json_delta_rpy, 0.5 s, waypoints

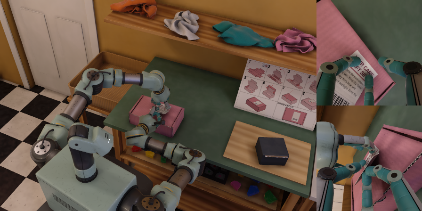R 597 106 104, 96 13 -26, -26 -4 -97, 9, tips 0 -26 146, 6 -3 143, -5 -3 144. L 694 120 98, 41 1 -91, 91 3 41, 39, tips 0 28 146, 23 -13 146, -23 -14 146. Base. Camera -351 -490 1237, 61 38 -69, 54 -84 2

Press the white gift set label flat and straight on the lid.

{"right": {"position": {"x": -27.5, "y": -3.6, "z": -0.4}, "grip": 0.10, "thumb": {"thumb_x": 0.0, "thumb_y": -0.2, "thumb_z": 0.1}, "index": {"index_x": -13.6, "index_y": -2.0, "index_z": -7.8}, "middle": {"middle_x": 14.3, "middle_y": -2.0, "middle_z": -8.2}}, "left": {"position": {"x": -1.1, "y": -0.4, "z": -8.6}, "rotation": {"roll": 0.1, "pitch": 0.4, "yaw": 0.3}, "grip": 0.37, "thumb": {"thumb_x": 0.0, "thumb_y": -0.5, "thumb_z": 0.1}, "index": {"index_x": 5.0, "index_y": -11.0, "index_z": 2.0}, "middle": {"middle_x": -8.1, "middle_y": -4.9, "middle_z": 3.0}}, "base": {"forward": -0.2, "left": -0.1, "turn_left": 0.0}}
